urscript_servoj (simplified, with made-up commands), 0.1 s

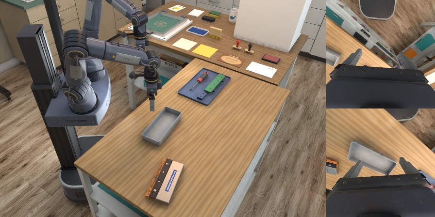R joints 21 15 25 102 -29 68 15, 424 -269 150, 0 0 -100, 0 100 0, 110. L joints -33 18 0 104 -18 70 41, 372 66 189, 0 0 -100, 0 100 0, 110. Torso joints 508. Camera 418 -1285 996, 4 75 -66, 100 -5 1
right: servoj([0.3676, 0.2693, 0.4329, 1.7869, -0.5022, 1.1782, 0.2646])
right: rq_move(0)
left: servoj([-0.5768, 0.3160, -0.0043, 1.8170, -0.3106, 1.2204, 0.7106])
left: rq_move(0)
set_torso([0.508])

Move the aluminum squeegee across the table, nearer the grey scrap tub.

right: servoj([0.3738, 0.2706, 0.4345, 1.7845, -0.5028, 1.1784, 0.2381])
